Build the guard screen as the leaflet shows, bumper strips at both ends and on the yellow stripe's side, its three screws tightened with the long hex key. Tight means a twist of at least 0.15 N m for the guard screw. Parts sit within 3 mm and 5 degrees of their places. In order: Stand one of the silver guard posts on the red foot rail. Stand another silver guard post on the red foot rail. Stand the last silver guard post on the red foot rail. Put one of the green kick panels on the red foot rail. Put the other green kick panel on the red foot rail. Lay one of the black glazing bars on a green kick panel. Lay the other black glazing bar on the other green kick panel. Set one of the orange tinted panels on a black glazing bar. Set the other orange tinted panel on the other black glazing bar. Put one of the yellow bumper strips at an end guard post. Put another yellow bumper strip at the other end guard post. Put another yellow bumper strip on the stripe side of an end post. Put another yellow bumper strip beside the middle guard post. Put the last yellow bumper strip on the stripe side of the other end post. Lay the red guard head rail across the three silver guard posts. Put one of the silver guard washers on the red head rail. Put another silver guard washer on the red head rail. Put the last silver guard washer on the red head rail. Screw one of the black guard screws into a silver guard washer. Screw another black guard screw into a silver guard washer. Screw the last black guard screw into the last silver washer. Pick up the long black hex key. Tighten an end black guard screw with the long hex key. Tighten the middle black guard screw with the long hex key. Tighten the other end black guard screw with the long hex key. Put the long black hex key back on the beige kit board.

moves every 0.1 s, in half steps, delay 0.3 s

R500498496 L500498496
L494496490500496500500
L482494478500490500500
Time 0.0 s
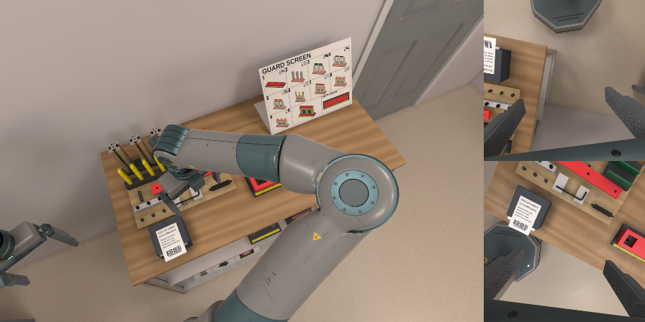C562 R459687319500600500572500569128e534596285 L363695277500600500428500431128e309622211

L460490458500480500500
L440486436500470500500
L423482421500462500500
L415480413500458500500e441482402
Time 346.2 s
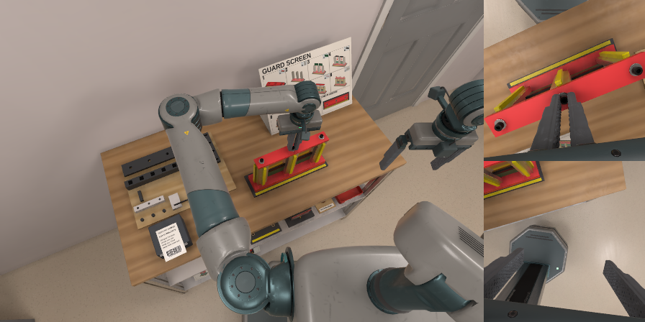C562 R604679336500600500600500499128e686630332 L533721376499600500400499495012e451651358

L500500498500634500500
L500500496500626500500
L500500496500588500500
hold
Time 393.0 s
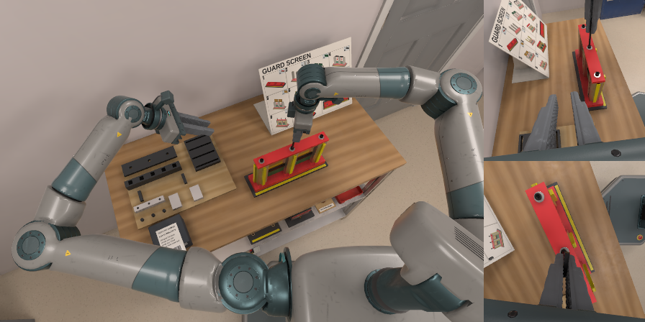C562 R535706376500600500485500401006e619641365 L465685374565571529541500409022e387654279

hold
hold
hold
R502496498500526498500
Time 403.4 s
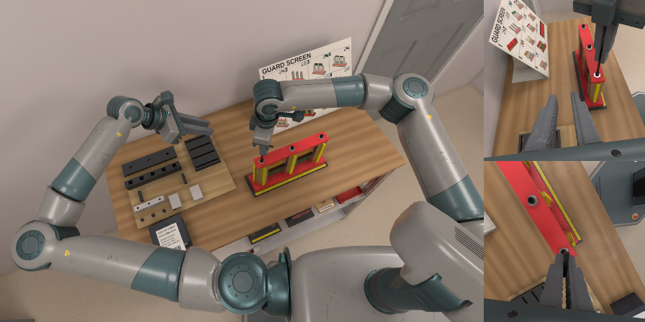C562 R507706364500600499474499404006e592642363 L465685374565571529541500409022e387654279

R502490498
R502486498
R502482496
R502478498
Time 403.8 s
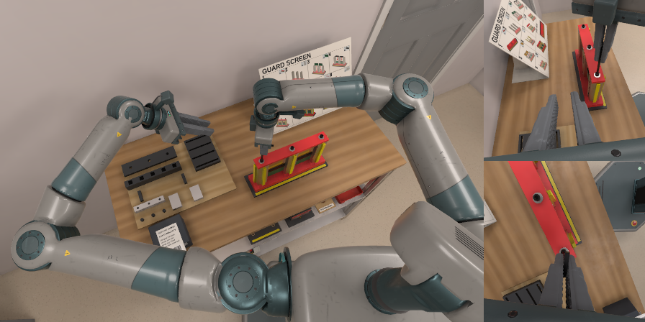C562 R507705365500600499485499401006e592642363 L465685374565571529541500409022e387654279

R504478498
R504480498
R504484496500492500500
R502488496500454500500
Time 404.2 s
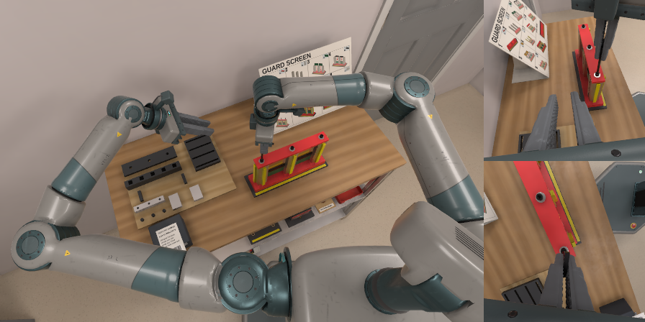C562 R507703365500600499487499401006e592641363 L465685374565571529541500409022e387654279

R502492498500410500500
R502496498500380500500
R502496498500370500500
R502496498500368502500
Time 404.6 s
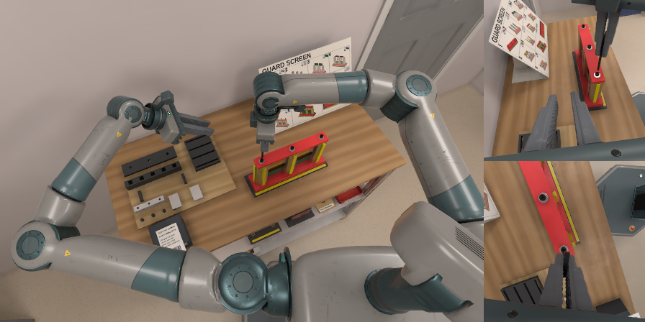C562 R508700364501600499495499400006e592639363 L465685374565571529541500409022e387654279

R502496498500366502500
R504496498500366500500
R504494498500374500500
R504482500500412502500
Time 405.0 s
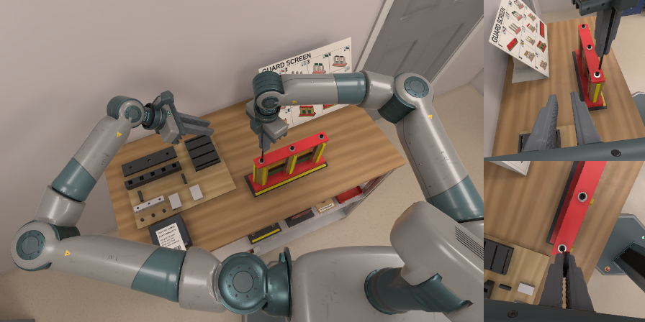C562 R507699365501600500567499426006e592641363 L465685374565571529541500409022e387654279

R506474504500454508500
R512478514498478518500
R518490522496482528500
R522500528492482534500
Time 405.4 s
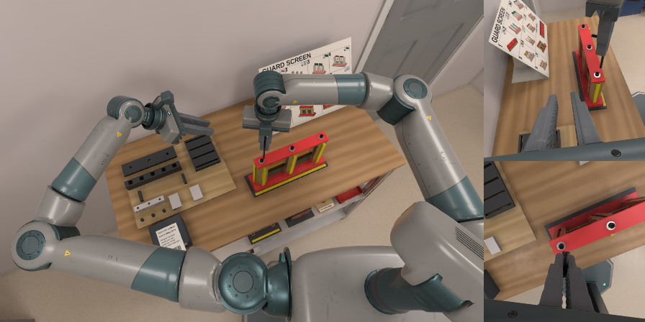C562 R508699365500600500600500492006e592643363 L465685374565571529541500409022e387654279

R524506530492482538500 L506498498
R524506530492480538500 L516500500
R522506528492480538500 L532504500
R522504528492480538500 L562510502
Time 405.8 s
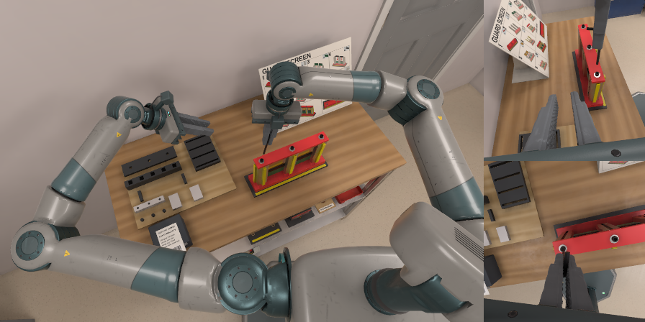C562 R510696368486599497599514505006e603647365 L465685374565571529541500409022e387654279

R524504528492480538500 L586516505
R524504530492480538500 L608520507
R526504530492480538500 L616522509e523494576
R524504530492480538500 L620522509e525490580
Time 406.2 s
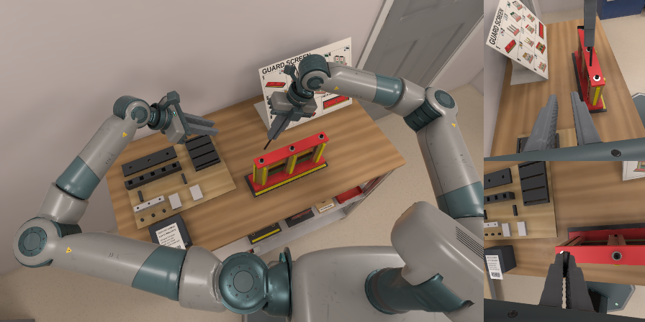C562 R514698374464593489591538516006e618659366 L470686374565571529541500409022e387654281

R524502526494482536500 L618522507
R520500520496484530500 L614522505
R516498514498490520500 L606520505
R508500506498494512500 L584516503
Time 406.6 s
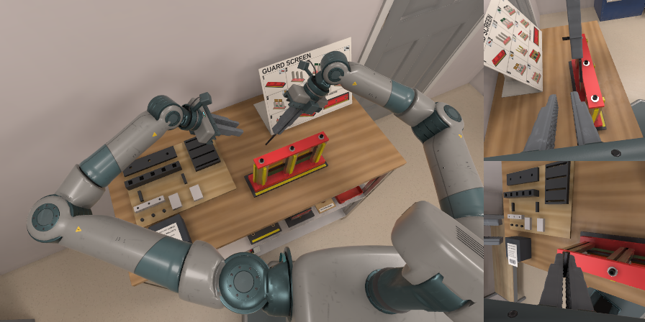C562 R518699380445581479577559525006e629672364 L490690376564571529541500409022e391653294

L558508502
R502498498 L530502500
L514500498
hold
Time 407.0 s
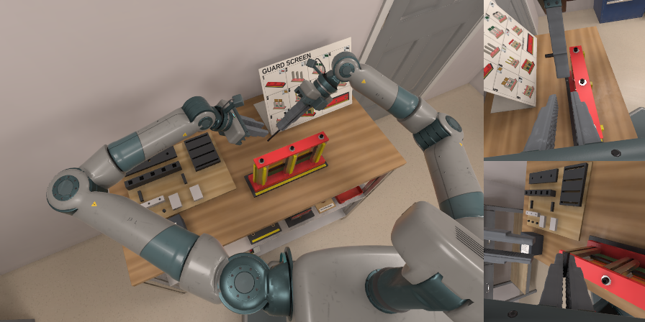C562 R521699383436571472565570529006e633680362 L509694378564571528541500409022e397653308

hold
hold
L510506502
L518516506502502502500
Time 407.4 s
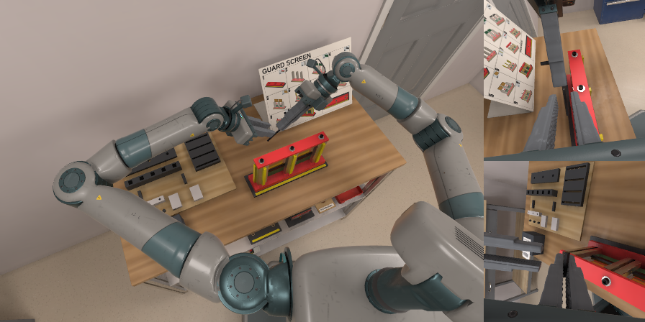C562 R521699383435571472565571529006e633681361 L512695378565571529541500409022e398653311

L528528512
L536536514
L534534512
L530526508
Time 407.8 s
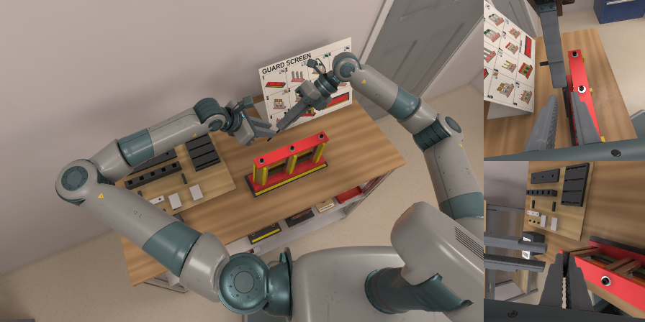C562 R521699383435571472565571529006e633681361 L514697379564571529540501408022e399653313

L518514504
hold
hold
L502498498500500500478
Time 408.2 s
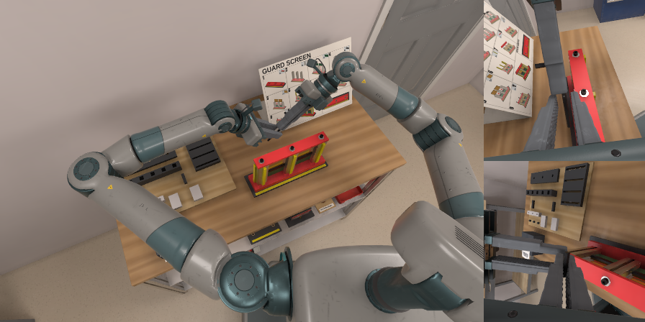C562 R521699383435571472565571529006e633681361 L519703382564571528540501408022e403656318

hold
hold
hold
hold
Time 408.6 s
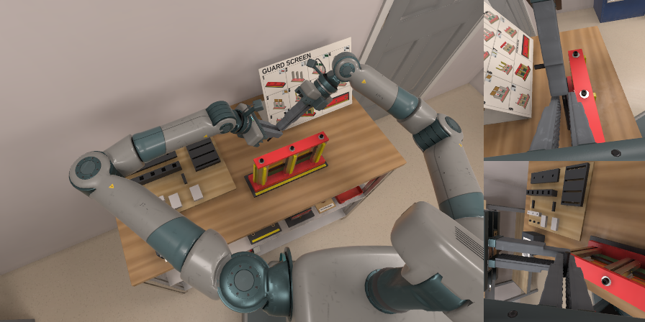C562 R521699383435571472565571529006e633681362 L520703382564571528540501408006e403656319

hold
hold
hold
R502498496500498500519 L502498498
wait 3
R508492500
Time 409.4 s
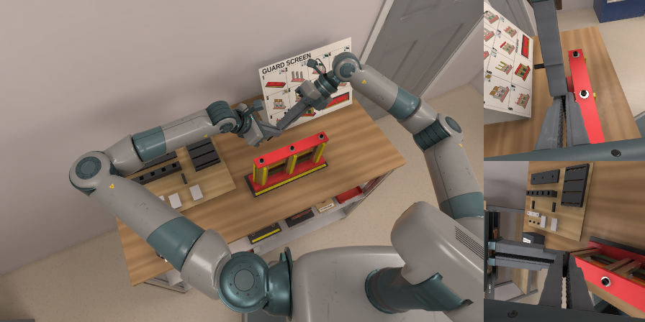C562 R521699383435571472565571529020e633681361 L520703382564571528540501408006e403656319

R516482504
R532468510
R550452516500500498500
R570448520502500492500
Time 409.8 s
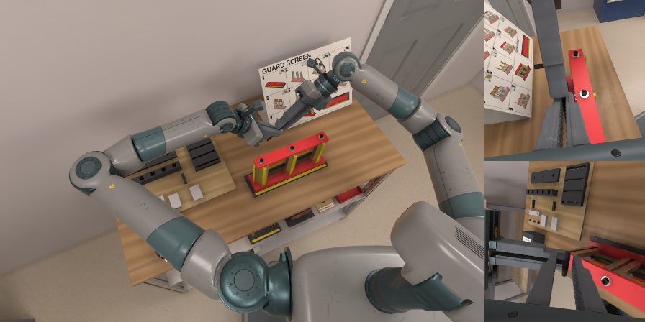C562 R521698383435571472565571529025e633681362 L520703382564571528540501408006e403656319

R590454519506500484500
R604470515510500476536 L496502494e498494496
R614486511514500470500 L484510488498500504500
R618496509516498464500 L460524478496500510500
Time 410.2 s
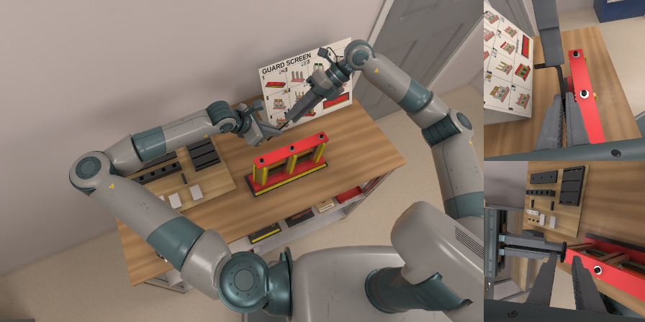C562 R530691387437573473567568530025e637676362 L520703382564571528540501408006e403656319

R620498507518498462500 L434540466492500516500
R620498507518498462500e544442488 L412554459490500522500
R620498509516500462500 L402562453488500524500
R622498509516500462500e548436480 L398564451488500526500
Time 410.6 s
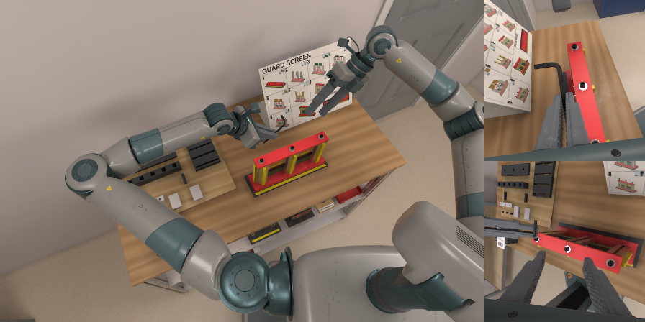C562 R551689389452585479578552535061e647666360 L515706380562574527540501408006e402655317

R622496509516500462500e546430478 L396564451488500526500
R622494509518500462500e546422474 L396564451488500526500
R620496509516500462500e544424470 L396564451488500526500
R604496507514500468500e538428470 L396564451488500526500
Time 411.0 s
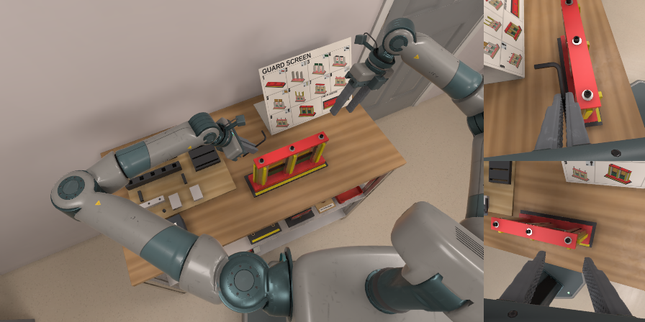C562 R572688391474596489587529539061e656656357 L497718372551583522540500408006e396657307

R580496505510500476500e526442476 L394562451488500528500
R550496502506500484500 L394562451488500528500
L394562451488500526500
R510498498502500496500 L394562451488498526500
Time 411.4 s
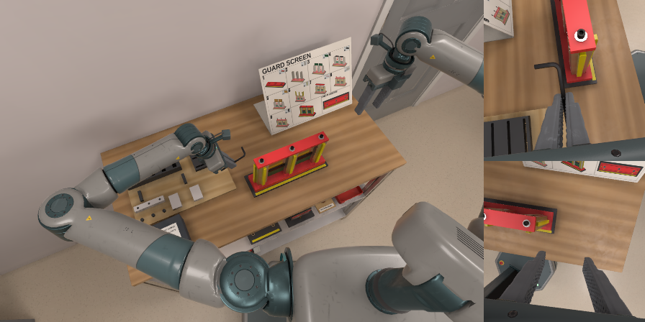C562 R592688393495600498591505541061e665642351 L478730363537592516539500408006e391658296

L394562451488498526500
R502498498 L396560451488500526500
L396560451488500526500
L402562453490500526500
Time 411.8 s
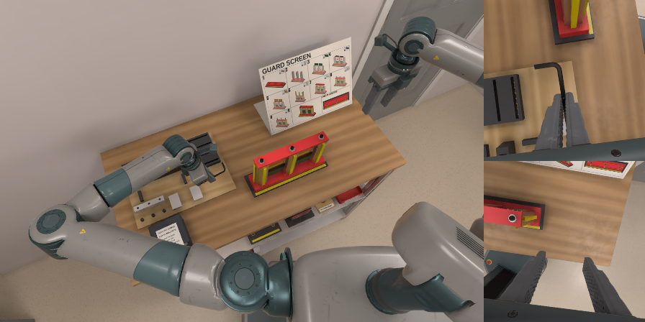C562 R597688393500600500591500541061e667637349 L458741355522597509540500408006e388659287

L410570457490500524500
L434566466492500518500
L462556480
L486538492
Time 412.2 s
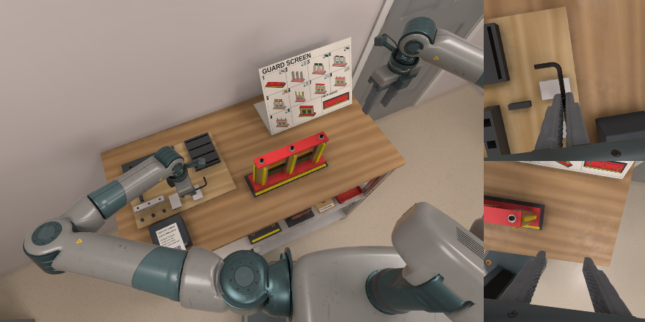C562 R597688393501600500591499541061e667637349 L439753346506600502540500408006e387661280

hold
hold
L502498498
hold
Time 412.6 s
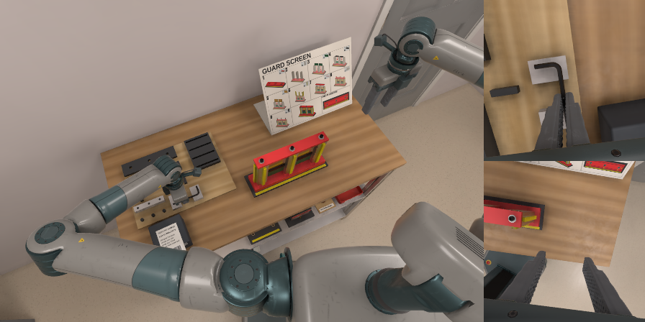C562 R596688393501600500591499541061e667637349 L432763343500600499540499408006e387663279

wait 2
L502504498
L502512498502498502500
L502514498
L502512498e502498514
hold
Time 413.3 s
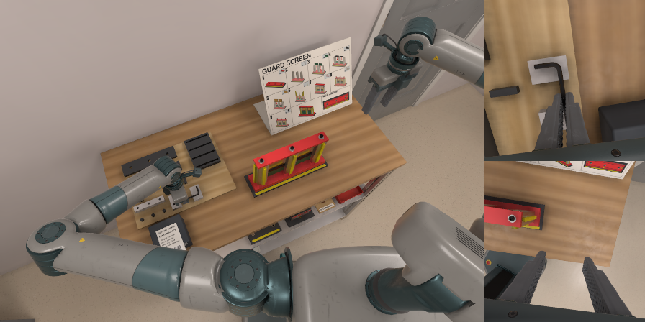C562 R596688393501600500591499541061e667637349 L432764343500600500540500408006e387663279

hold
hold
L502498498
hold
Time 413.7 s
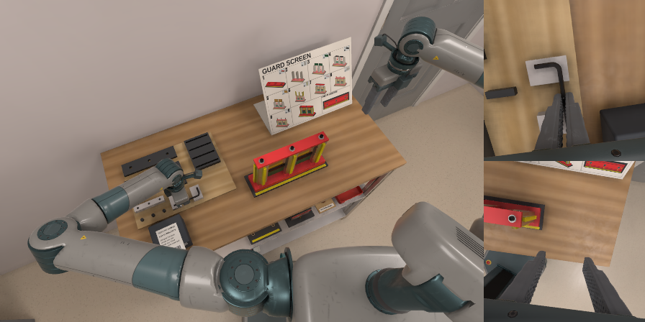C562 R596688393501600500591499541061e667637349 L432766344500600501541501409006e387663280

hold
hold
L500498498
hold
hold
L502498498500500500514
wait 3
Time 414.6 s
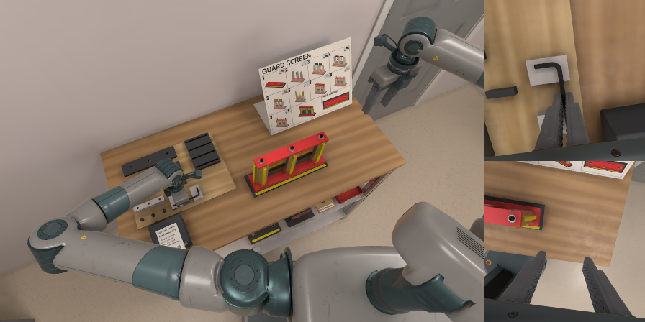C562 R597688393501600500591499541061e667637349 L432767343500600500541501409006e387663280

L502490498
L502478498
L500454500
L502424500
L502402498
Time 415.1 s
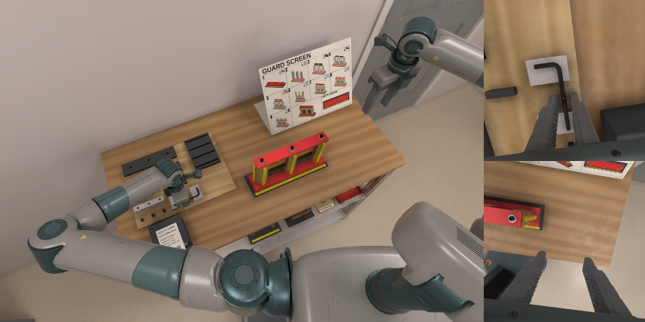C562 R596688393501600500591499541061e667637349 L432766343500600500541500409020e387663280

L502386498
L500382502
L496382506
L494382514498500500540
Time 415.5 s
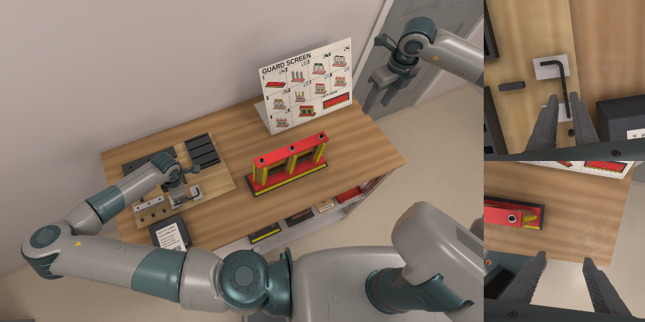C562 R596688393501600500591499541061e667637349 L432755344500600501541501409020e386661276

L492384518
L492386522
L492390522
L494404520
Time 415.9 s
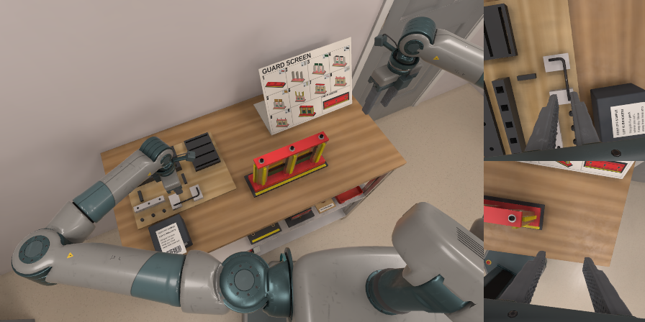C562 R597688393501600500591499541061e667637349 L431734345500600501541501409031e386658273

L496428514
L498456508
hold
hold
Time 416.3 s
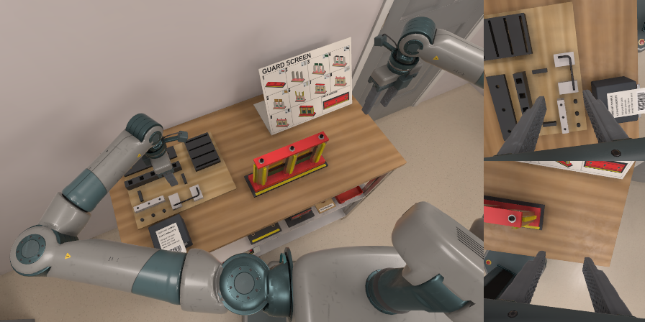C562 R596688393501600500591499541061e667637349 L429714349500600500541500409060e386655276

hold
hold
hold
hold
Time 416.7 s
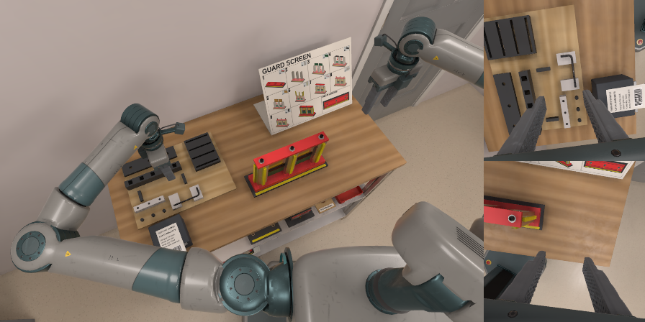C562 R596688393501600500591499541061e667637349 L429709350500600500541500409060e386654277

hold
hold
hold
hold
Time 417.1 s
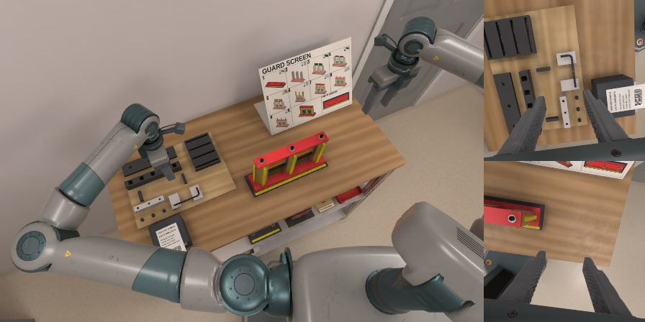C562 R596688393501600500591499541061e667637349 L429709350500600500541500409060e386654278

L502496498
hold
hold
hold
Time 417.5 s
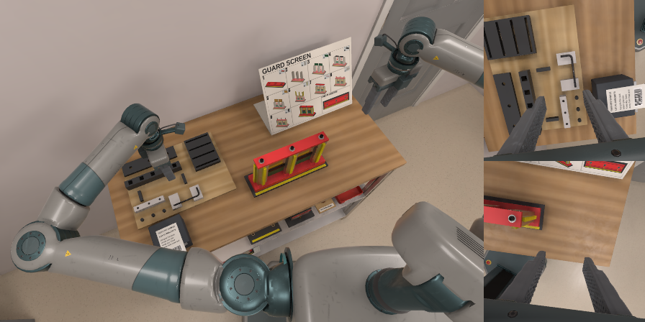C562 R596688393501600500591499541061e667637349 L429709350500600500541500409060e386654278

done
